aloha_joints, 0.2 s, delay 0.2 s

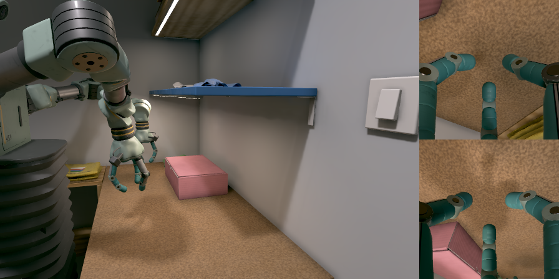R joints 115 29 -122 126 -110 65 126, 423 -94 119, 15 13 -98, -64 76 0, 44, tips 0 -30 147, 26 15 147, -26 15 147. L joints 109 56 -124 102 -108 81 -97, 485 353 77, 3 0 -100, -44 -90 -1, 36, tips 0 26 146, 23 -13 146, -22 -13 146. Torso joints 307. Base. Camera 406 -870 385, 30 94 -17, 95 -31 1
[1.899, 0.979, -2.168, 1.785, -1.881, 1.414, -1.692, 0.25, 0.000, 0.026, 0.146, 0.023, -0.013, 0.146, -0.022, -0.013, 0.146, 2.005, 0.513, -2.121, 2.193, -1.920, 1.138, 2.194, 0.31, 0.000, -0.030, 0.147, 0.026, 0.015, 0.147, -0.026, 0.015, 0.147, 0.307, 0.000, 0.000, 0.000]

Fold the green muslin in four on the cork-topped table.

[1.868, 0.928, -2.181, 1.496, -1.772, 1.440, -2.121, 0.25, 0.000, 0.026, 0.146, 0.023, -0.013, 0.146, -0.022, -0.013, 0.146, 2.005, 0.513, -2.121, 2.193, -1.920, 1.138, 2.194, 0.31, 0.000, -0.030, 0.147, 0.025, 0.015, 0.147, -0.026, 0.015, 0.147, 0.307, 0.000, 0.000, 0.001]
